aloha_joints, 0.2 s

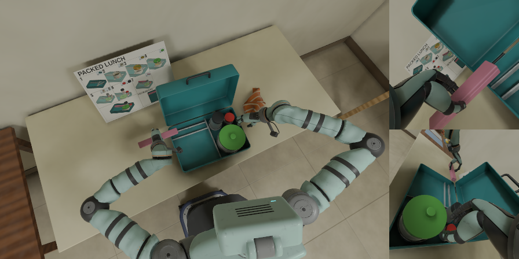R joints 108 96 -98 121 125 -46 -6, 470 -243 941, 0 0 -100, 56 83 0, 28, tips 13 19 105, 18 59 106, 4 59 105. L joints 76 60 -63 121 63 -99 114, 559 151 887, 20 1 -98, -98 -7 -20, 24, tips 13 -19 104, 17 -56 106, 4 -56 105. Torso joints 171. Base. Camera 259 125 1823, 28 -15 -95, -34 -94 5
[1.321, 1.046, -1.106, 2.109, 1.108, -1.725, 1.989, 0.30, 0.013, -0.019, 0.104, 0.017, -0.056, 0.106, 0.004, -0.056, 0.105, 1.878, 1.678, -1.705, 2.114, 2.186, -0.809, -0.111, 0.35, 0.013, 0.019, 0.105, 0.018, 0.059, 0.106, 0.004, 0.059, 0.105, 0.171, 0.000, 0.000, 0.000]

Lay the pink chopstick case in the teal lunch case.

[1.383, 0.891, -1.138, 2.061, 1.118, -1.847, 2.079, 0.11, 0.014, -0.035, 0.100, 0.017, -0.045, 0.103, 0.004, -0.052, 0.104, 1.879, 1.680, -1.704, 2.115, 2.188, -0.809, -0.112, 0.34, 0.013, 0.019, 0.105, 0.017, 0.060, 0.106, 0.004, 0.060, 0.105, 0.171, 0.000, 0.000, 0.000]
